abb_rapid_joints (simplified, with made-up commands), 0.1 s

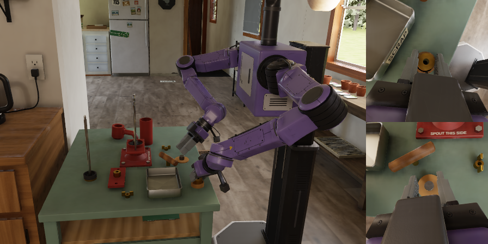R joints 81 15 58 122 -134 -97 142, 385 32 52, 68 20 -70, 28 -96 1, 38. L joints 74 95 60 128 -60 -25 -64, 336 240 37, 27 -65 -71, -92 -38 0, 33. Torso joints 728. Base. Camera 453 1287 616, -5 -94 -33, -100 5 2
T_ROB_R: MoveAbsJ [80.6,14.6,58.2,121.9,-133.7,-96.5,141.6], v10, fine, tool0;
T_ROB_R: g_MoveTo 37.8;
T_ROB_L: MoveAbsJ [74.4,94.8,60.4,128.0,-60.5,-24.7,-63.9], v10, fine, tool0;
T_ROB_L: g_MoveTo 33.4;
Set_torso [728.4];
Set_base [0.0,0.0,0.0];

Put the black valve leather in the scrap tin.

T_ROB_R: MoveAbsJ [80.6,14.6,58.3,121.8,-133.9,-96.2,141.4], v10, fine, tool0;
T_ROB_L: MoveAbsJ [74.4,94.9,60.4,128.1,-60.4,-24.8,-63.9], v10, fine, tool0;
T_ROB_L: g_MoveTo 0.3;
